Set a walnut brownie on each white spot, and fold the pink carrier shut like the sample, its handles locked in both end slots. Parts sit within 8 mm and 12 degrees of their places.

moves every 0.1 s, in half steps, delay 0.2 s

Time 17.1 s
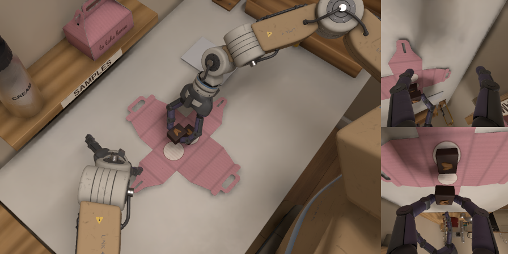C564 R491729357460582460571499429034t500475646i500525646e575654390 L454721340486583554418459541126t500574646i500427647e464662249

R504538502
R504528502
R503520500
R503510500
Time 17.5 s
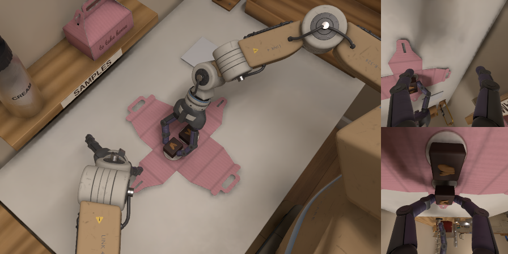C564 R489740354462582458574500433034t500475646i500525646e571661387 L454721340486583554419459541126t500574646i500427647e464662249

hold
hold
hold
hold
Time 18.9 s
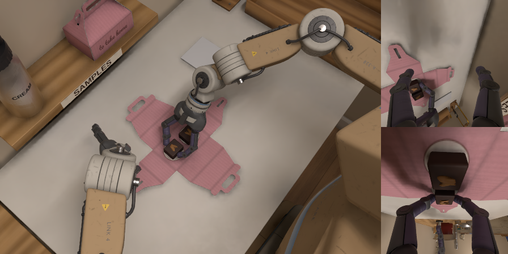C564 R490742355462582458574500432035t500474646i500525647e571663388 L455721346483583553437450559126t500574646i500427647e465661254

R521450522497502503500 L516504544489552543500
R532470535497508505500e539482538 L516504544488550542500
R540492547495512507500e550494547 L514504545488552542500
R543502555492514506500 L516506547489554543500
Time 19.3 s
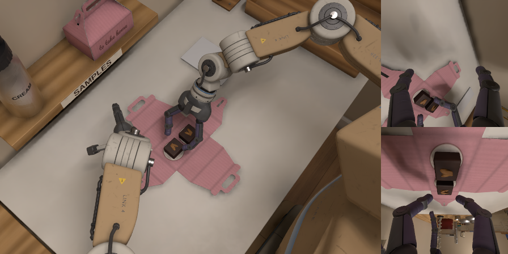C564 R492734358460581458573500431048t500467646i500532647e575658392 L458723356478582553483444581126t500574646i500427647e469658264

R546506555492514506500 L518510543489552543500e525490542
R544506552494514508500 L518512540489550540500e525494542
R541506549494512508500 L518516540490548537500
R524502529495506504500 L519522539490542535500
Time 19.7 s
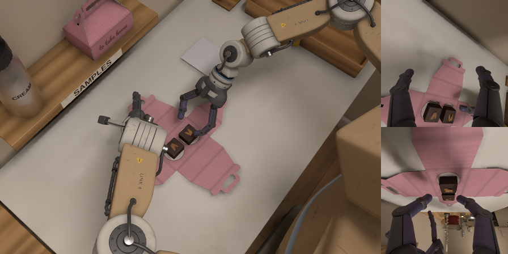C564 R501735370451577459565500424050t500467646i500533647e587658402 L460726366473579555533454583126t500574646i500427647e474656274

L519526539491540533500
R502498499 L520530536493538529500
L520534533493538529500
L521534532492536531500
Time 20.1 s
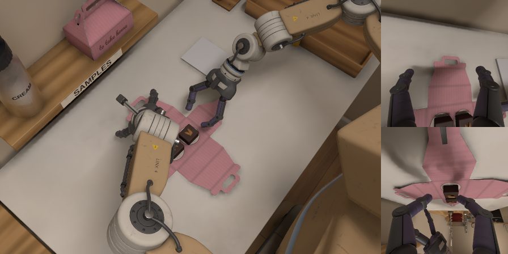C564 R506736376447574459561500421050t500467646i500533647e595660408 L464731375472577557567473569126t500574646i500427647e479657282

L520530530493532526500
L514518517497520515500
L505504503500508506500
hold
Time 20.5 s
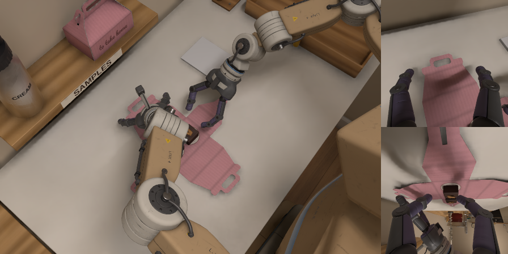C564 R506736376447574459561500421050t500467646i500533647e595660408 L468739383471575560586492551126t500574646i500427647e485661289

hold
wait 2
R499498496
hold
hold
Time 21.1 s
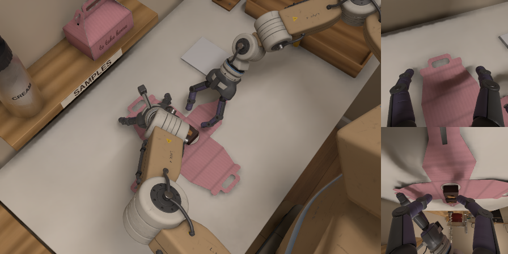C564 R506736376447574459561500421050t500467646i500533647e595660408 L469739383472574561587493549126t500574646i500427647e485662290

R500496497
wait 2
R500506497t500511500i500488500
R500516497
R500522497t500511500i500488500
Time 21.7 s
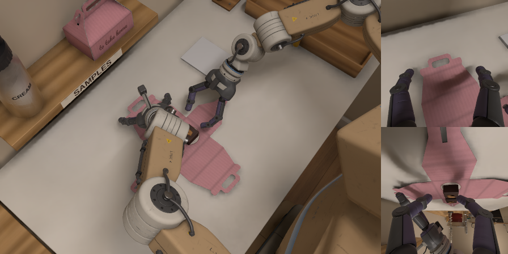C564 R505736376447574459561500421050t500467646i500533647e595660408 L468739383472574561587493549126t500574646i500427647e485662290

R502520496t500508500i500492500
R500518494t500503499i500495498
R499516496t500503500i500496500
R500512497t500501500i500498500
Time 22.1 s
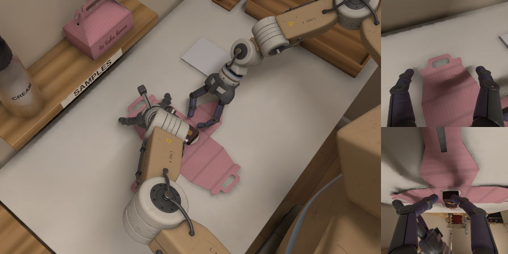C564 R505741375447574459561500421023t500480646i500520647e594663408 L468739383472574560587493549126t500574646i500427647e485662290

R502508499t500503500i500496500
R502506499t500500501i500499500
R500506497t500502500i500496499
R500506497t500502500i500499500
